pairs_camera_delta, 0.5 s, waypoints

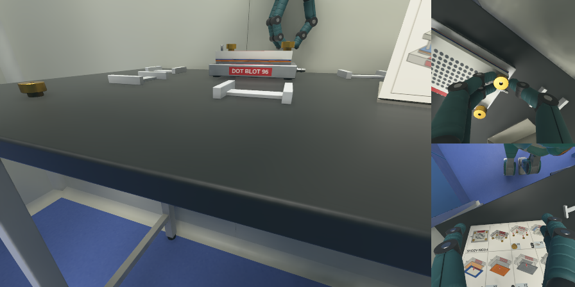R 289 -180 -100, 0 91 42, -77 -27 58, 126, tips 0 -75 146, 12 74 147, -12 74 147. L 175 -242 465, 0 91 42, 98 -7 17, 20, tips 0 18 145, 12 -20 147, -12 -18 146. Base. Head 40 25. Camera 52, 0 -91 -42

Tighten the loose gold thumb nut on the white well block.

R: position x=+0 y=+0 z=+0 | L: position x=+0 y=-1 z=+2 rotation rx=+0.0 ry=-55.4 rz=-26.0 grip=+5 thumb thumb_x=+0 thumb_y=+2 thumb_z=+0 index index_x=+0 index_y=-2 index_z=+0 middle middle_x=+0 middle_y=-1 middle_z=+0 | base forward=+0 left=+0 turn_left=+0.0
